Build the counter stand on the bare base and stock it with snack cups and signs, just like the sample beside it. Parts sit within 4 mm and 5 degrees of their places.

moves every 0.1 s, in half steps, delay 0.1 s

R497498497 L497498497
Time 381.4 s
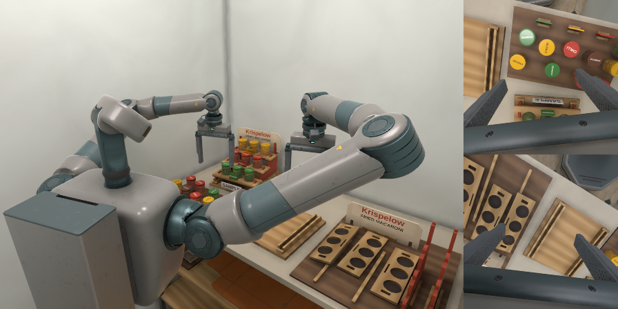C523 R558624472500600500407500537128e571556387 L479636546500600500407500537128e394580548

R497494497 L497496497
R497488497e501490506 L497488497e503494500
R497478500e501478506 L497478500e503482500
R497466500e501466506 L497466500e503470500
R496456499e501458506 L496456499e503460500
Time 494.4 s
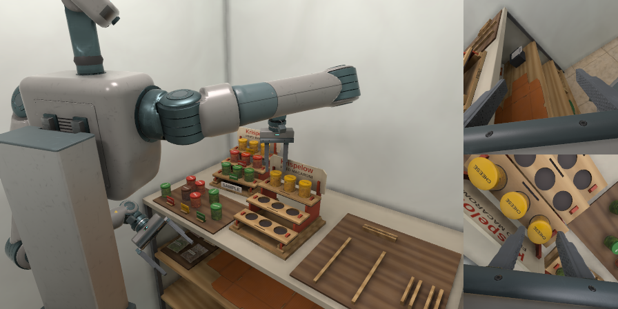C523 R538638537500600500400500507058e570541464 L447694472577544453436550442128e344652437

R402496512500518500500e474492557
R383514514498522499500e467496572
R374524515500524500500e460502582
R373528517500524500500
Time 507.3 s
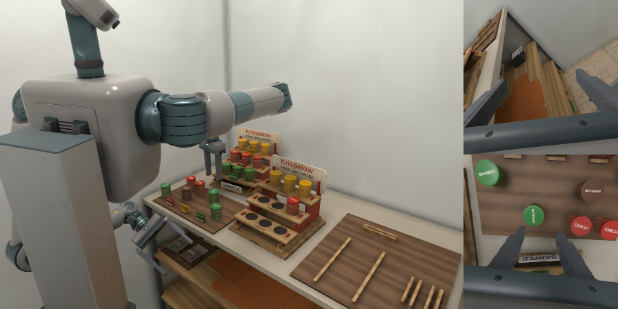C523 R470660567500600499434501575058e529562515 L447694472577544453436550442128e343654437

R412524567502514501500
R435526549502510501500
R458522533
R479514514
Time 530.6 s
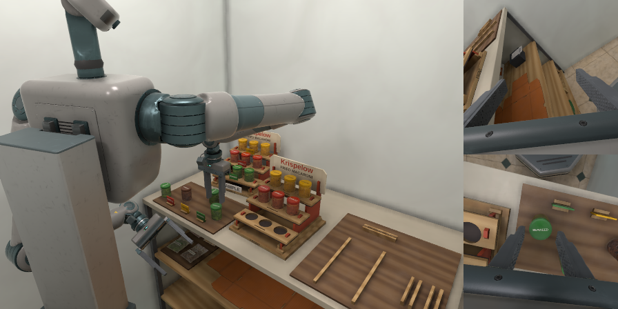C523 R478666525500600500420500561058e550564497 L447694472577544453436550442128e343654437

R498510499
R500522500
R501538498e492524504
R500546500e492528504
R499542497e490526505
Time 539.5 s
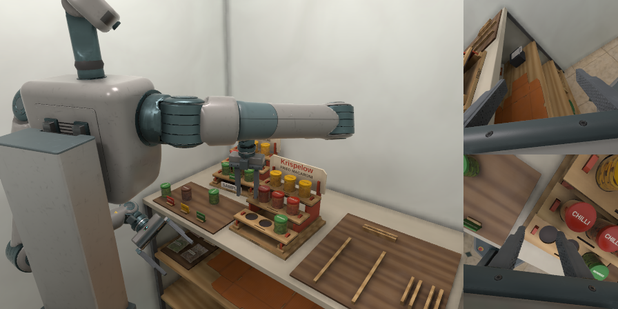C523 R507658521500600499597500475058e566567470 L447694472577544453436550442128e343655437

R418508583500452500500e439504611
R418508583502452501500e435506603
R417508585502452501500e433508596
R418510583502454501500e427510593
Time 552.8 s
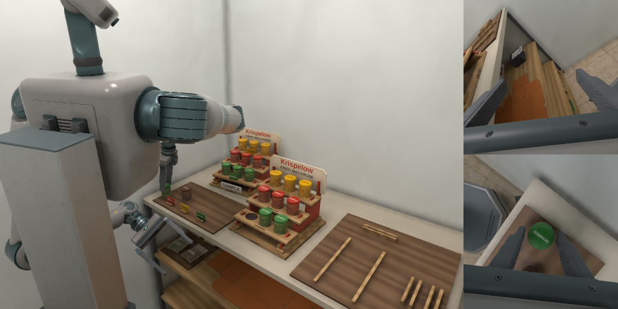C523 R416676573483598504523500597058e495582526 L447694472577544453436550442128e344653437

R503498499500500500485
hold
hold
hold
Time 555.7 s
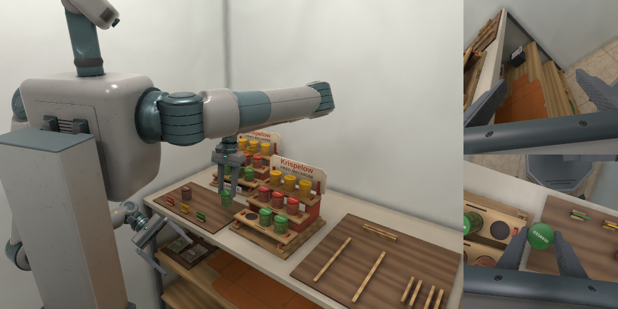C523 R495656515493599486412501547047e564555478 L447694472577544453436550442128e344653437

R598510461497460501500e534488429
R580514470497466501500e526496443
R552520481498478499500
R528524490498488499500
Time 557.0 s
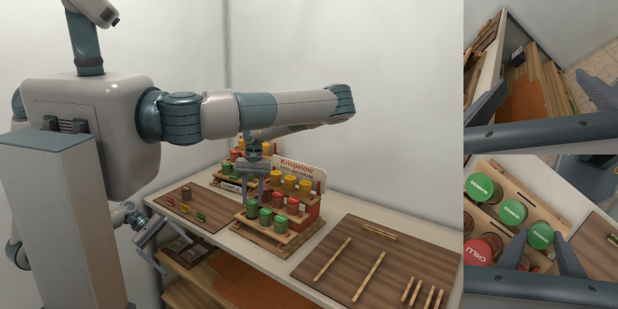C523 R514661508496598483403500523047e569555466 L447694472577544453436550442128e344653437

hold
hold
hold
hold
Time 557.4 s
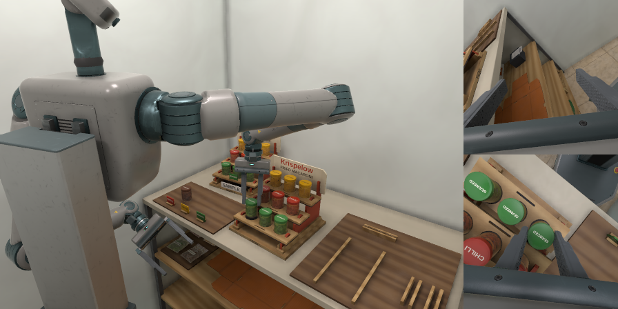C523 R514662508496598483403500523047e569555467 L447694472577544453436550442128e344653437

hold
R498500499504500501500
R498502499
R499504497506500500500
R497504497506500500500
R496504499506500500500
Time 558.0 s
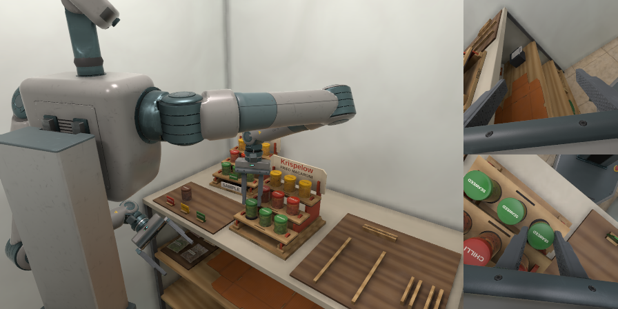C523 R514662508496599485403499522047e570556465 L447694472577544453436550442128e344653437

R496504499
R498506499502500501500
R498508499502500501500
R498508499
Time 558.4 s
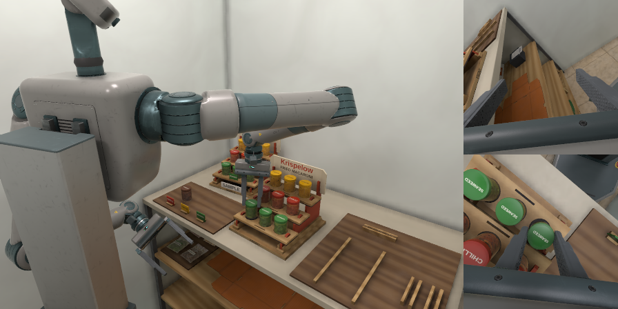C523 R514663508495599488403498522047e570557464 L447694472577544453436550442128e344653437

R498508499
R496510499
R498512499
hold
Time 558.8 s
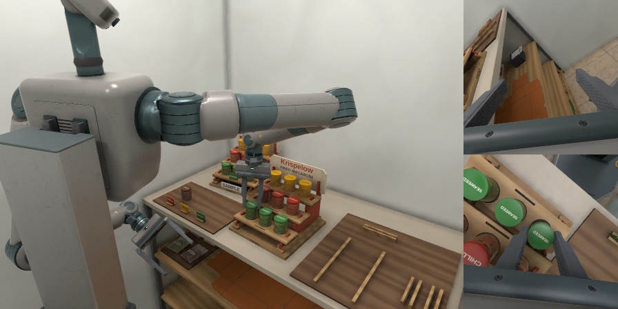C523 R514665508495599488403498522047e570558464 L447694472577544453436550442128e344653437

R498498499
hold
hold
hold
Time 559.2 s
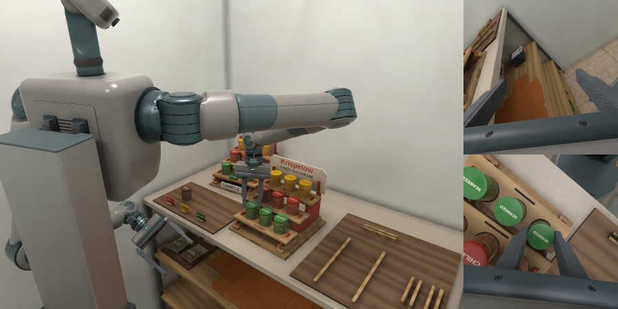C523 R514665509495599488403498522047e570558464 L447694472577544453436550442128e344653437

hold
hold
R496496499500500500511
R496492499
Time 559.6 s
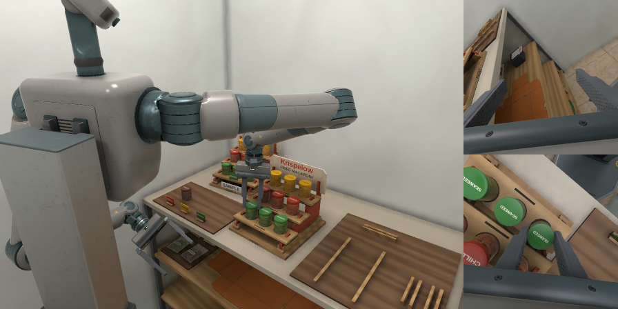C523 R514665508495599488403498522058e570558464 L447694472577544453436550442128e344653437

R496490499
R498486499
R498474499
R496462501
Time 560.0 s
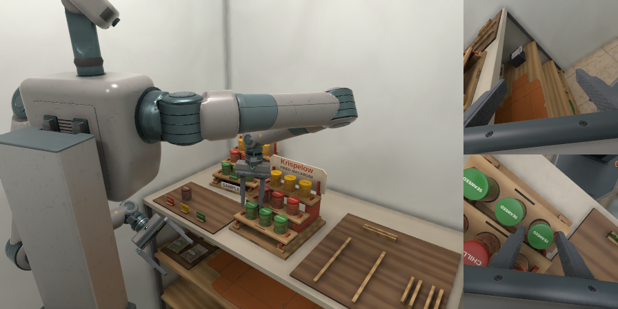C523 R514663509495599488403498523058e570557463 L447694472577544453436550442128e344653437

R479456508501504498500
R455462516501508498500
R422476530503514497500
R395494541504520495500e455510597
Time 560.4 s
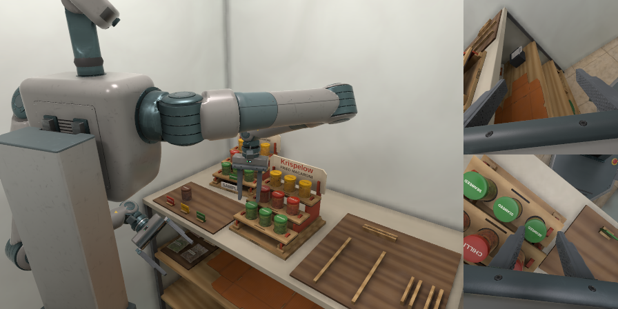C523 R508657511495599489404498527058e568554468 L447694472577544453436550442128e344653437

R378510550504524495500e438518619
R371518552506526495500
R371524552506526495500
R371526550507526498500
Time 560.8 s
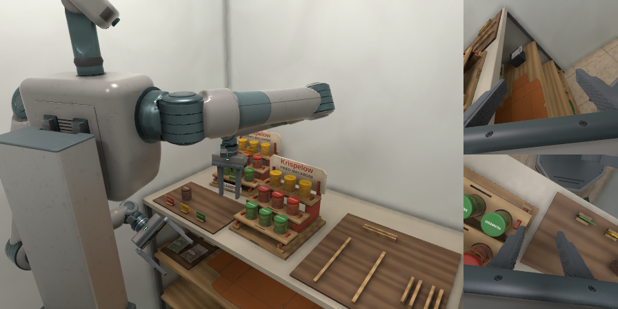C523 R487660520498600492409501540058e557559488 L447694472577544453436550442128e344653437

R371526550507524498500e407542603
R371526552507524498500e400540599
R371526552507524498500
R373528551507526498500
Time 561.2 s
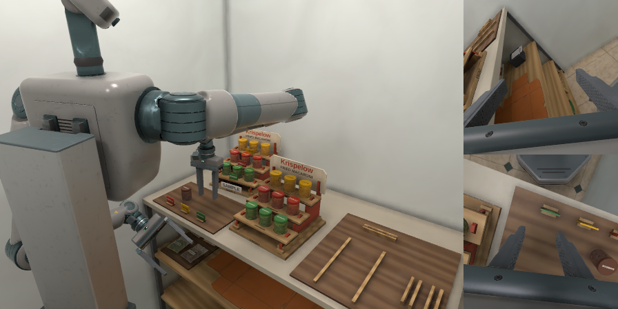C523 R465665530499600496416501554058e540566506 L447694472577544453436550442128e344653437

R383530546507524498500
R397530542507520498500
R424528529504514499500
R450524520504510499500
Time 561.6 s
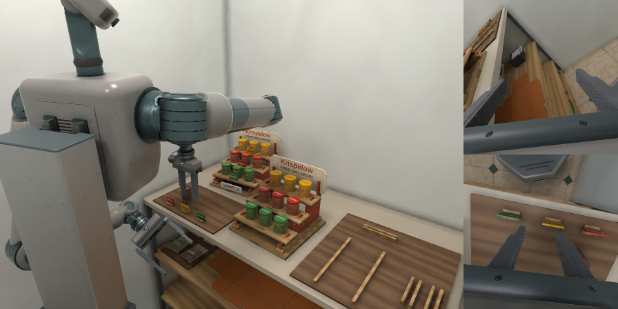C523 R447670537500600499423501564058e523574517 L447694472577544453436550442128e344653437

R474516509
hold
hold
hold
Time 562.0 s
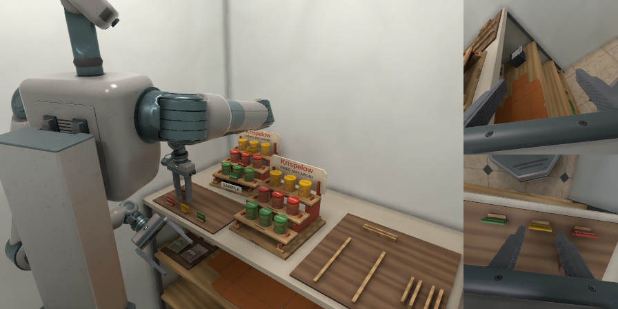C523 R443672539500600500425500566058e520576518 L447694472577544453436550442128e344653437

R501498498500500500500
hold
R500504500
R501516498
R501532498499500502500
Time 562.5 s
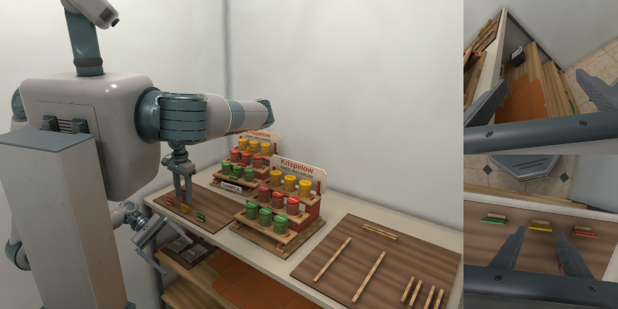C523 R443673539500600500425500566058e520576518 L447694472577544453436550442128e344653437

R501546496
R501548496
R499540496
R499526497
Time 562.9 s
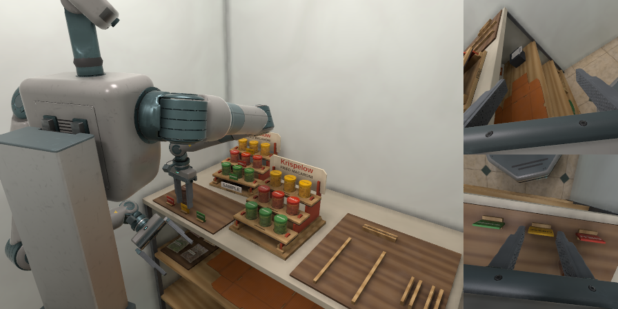C523 R444681539499600499425500566058e520582517 L447694472577544453436550442128e344653437

hold
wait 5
R501498498
hold
hold
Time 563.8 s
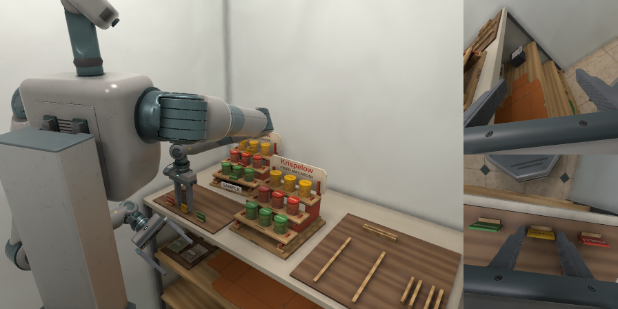C523 R444683538499600499425500566058e519583516 L447694472577544453436550442128e344653437

R499498497500500500482
hold
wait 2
R501490498
R501476498
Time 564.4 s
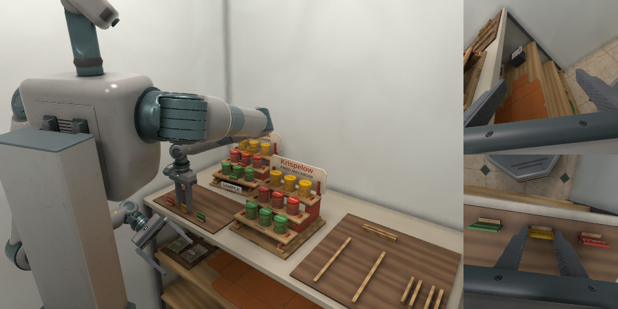C523 R444683538499600499425500566048e519583516 L447694472577544453436550442128e344653437

R506452495e511462505
R516426490
R536410480
R563410467
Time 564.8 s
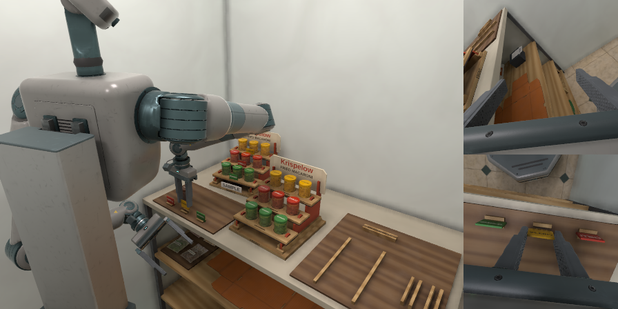C523 R445674538499600500425499566048e523575516 L447694472577544453436550442128e344653437

R585420455
R601434450498502499500
R610446450
R615458452
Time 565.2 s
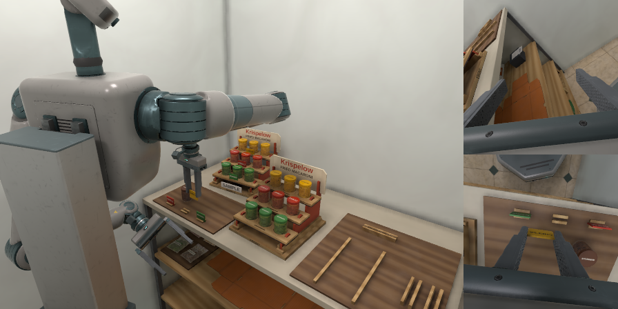C523 R460661531499600500425499566048e540565507 L447694472577544453436550442128e344653437

R618462457e595452410
R619466459
R620464464
R621466466499502497500
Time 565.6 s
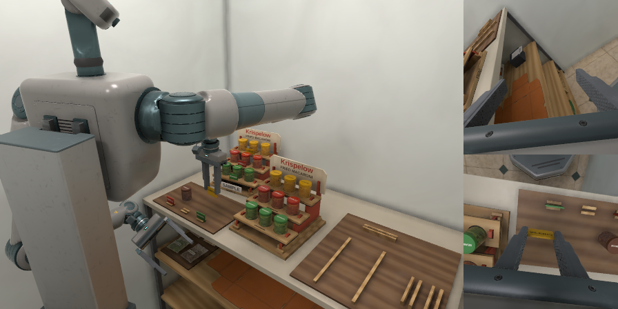C523 R481654523499600499425499566048e556557489 L447694472577544453436550442128e344653437

R621466473
R624466478e564466388
R625464482501502498500e554466387
R624464486e547470389
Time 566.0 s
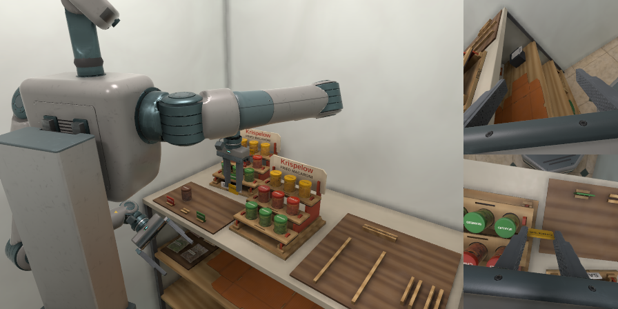C523 R502649519499600499426500567048e568552469 L447694472577544453436550442128e344653437

R624466490e535476400
R623468494e528478408
R626472499
R627480504501502498500
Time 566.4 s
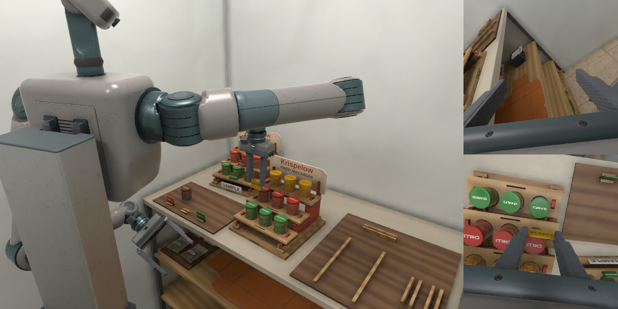C523 R524643517499600500426500567048e574548452 L447694472577544453436550442128e344653437

R615498506
R596518507
R567534506
R537540503
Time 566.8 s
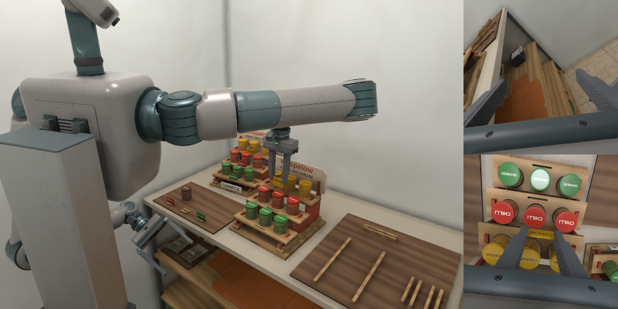C523 R544644518499600500427500568048e575549444 L447694472577544453436550442128e344653437

R514532502
hold
hold
hold
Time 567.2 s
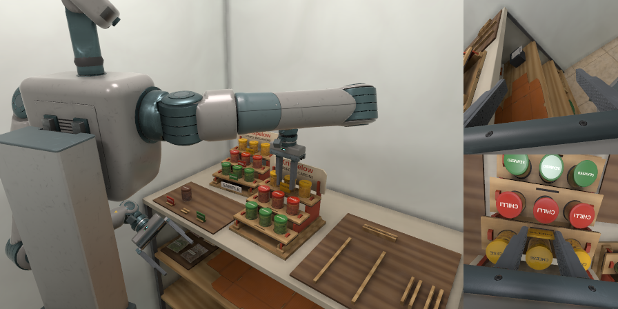C523 R548649519500600500427500568048e575551444 L447694472577544453436550442128e343653437

hold
hold
R496498499
R494498498
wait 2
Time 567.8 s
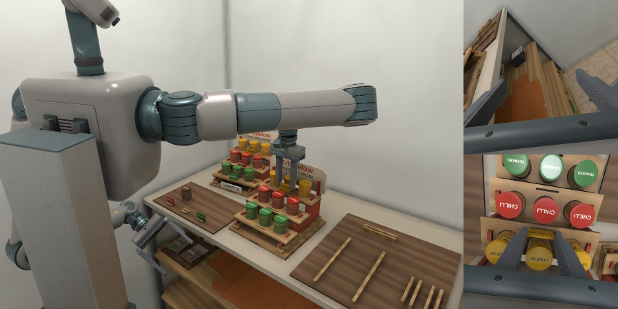C523 R547649519500600500427500568048e575551444 L447694472577544453436550442128e344653437

hold
hold
R497500501
R497502501497500501500
R497504501
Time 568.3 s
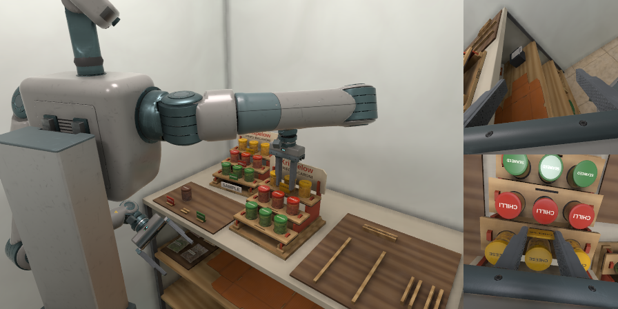C523 R547649519500600499427500568048e575551445 L447694472577544453436550442128e344653437

R496506499
R496508499
R496508499
R496508499
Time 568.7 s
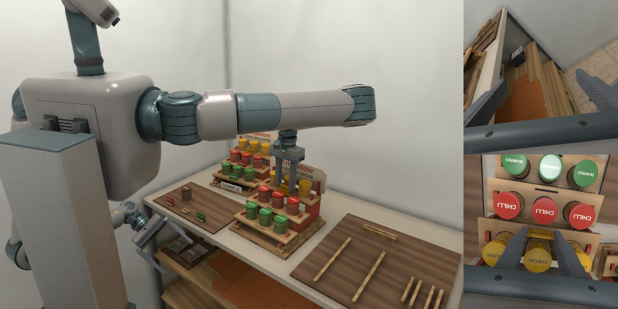C523 R547651519499600499427500568048e575552446 L447694472577544453436550442128e344653437

R498508499
hold
hold
hold
R498498499501500498510
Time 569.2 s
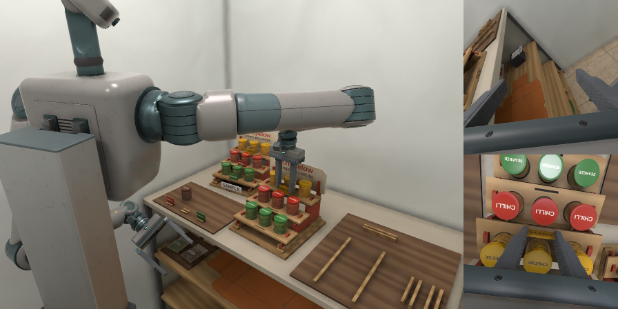C523 R547652519499600499427500568048e575552446 L447694472577544453436550442128e344653437

R498494499
R496492499
R496486499500500500500
R497474497e499486496
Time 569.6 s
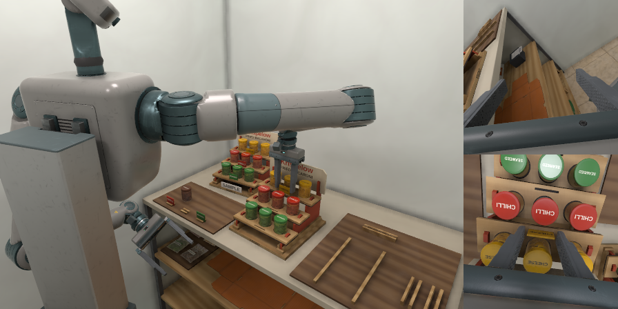C523 R547652519500600499427501568058e575552446 L447694472577544453436550442128e344653437

R494462498e502482494
R482456499e500478500 Le502502501
R463458499
R428474503
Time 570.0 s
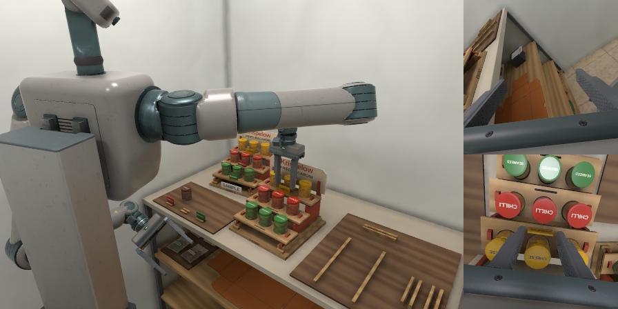C523 R546646519499600499427500568058e575549446 L447694472577544453436550442128e344653437

R396488504
R374506507
R367516511500498500500e478506585
R366524513e470508597
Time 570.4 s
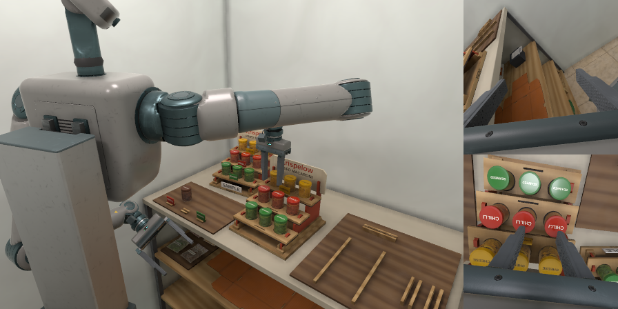C523 R529644520500600499427501568058e572549456 L447694472577544453436550442128e344653437

R367526516
R369528518
R368528522
R369528524
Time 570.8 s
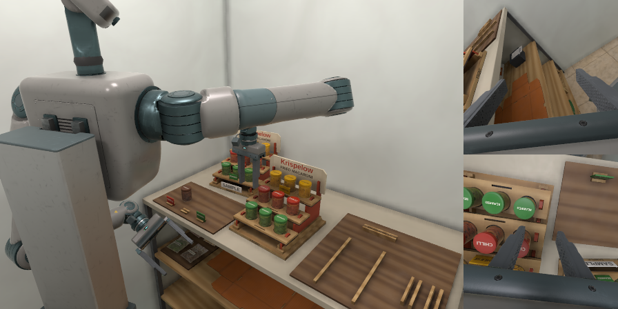C523 R506649523500600499426501568058e565552475 L447694472577544453436550442128e344653437

R368528526e430532612
R369528531502498501500e419530613
R370528535e414532608
R373528538e408534601
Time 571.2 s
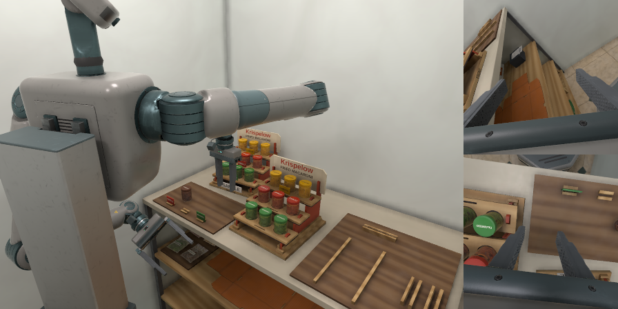C523 R484655528500600499426501567058e552558495 L447694472577544453436550442128e344653437

R374528541
R376528543
R375528545
R378528548502498501500
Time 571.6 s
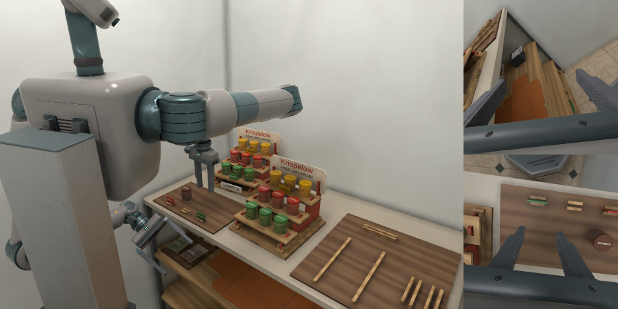C523 R462660536500600499426501567058e535564511 L447694472577544453436550442128e344653437

R380528551
R380530555
R384530556e383530554
R393530555
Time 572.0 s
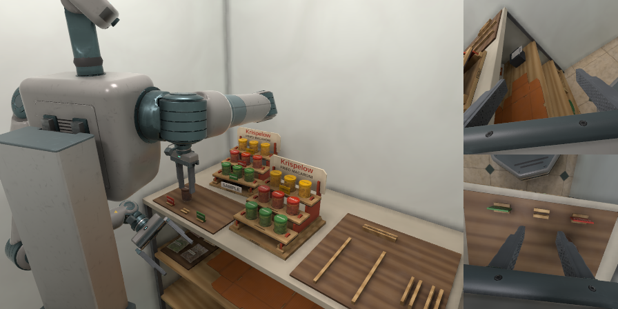C523 R442665545500600499425501566058e515571522 L447694472577544453436550442128e344653437

R407530549
R431530535
R455524524
R477516512
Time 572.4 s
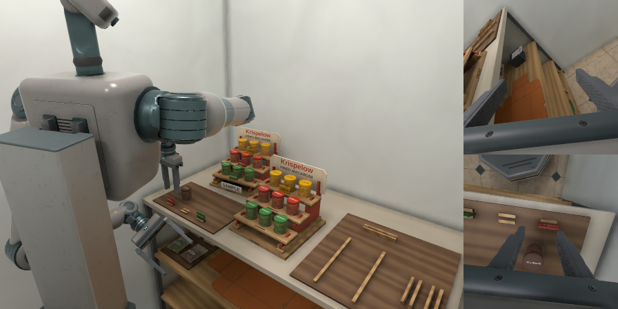C523 R426671554500600499425501566058e500575527 L447694472577544453436550442128e344653437

hold
hold
hold
hold
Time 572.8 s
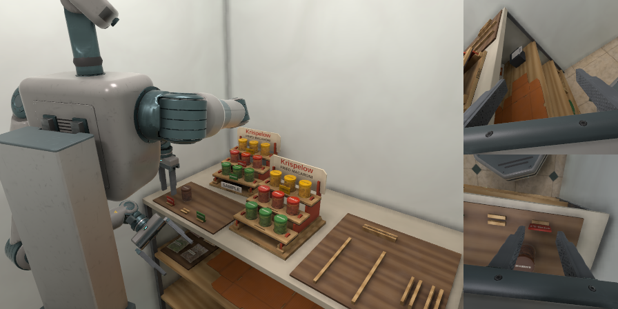C523 R424673555500600499425500566058e499576527 L447694472577544453436550442128e344653437

hold
R503498497
hold
hold
hold
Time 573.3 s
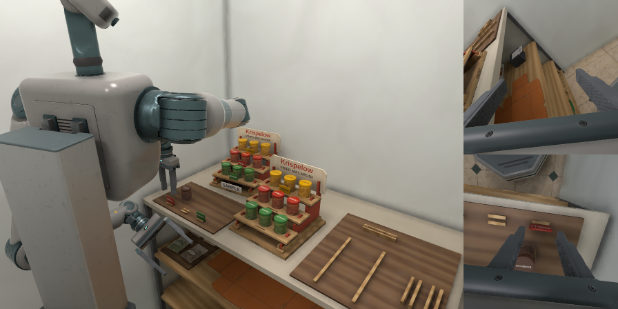C523 R425673555500600500425500566058e499576527 L447694472577544453436550442128e344653437

R501498498
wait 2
R501510498500498500500
R501524498
R501540496
R501548498
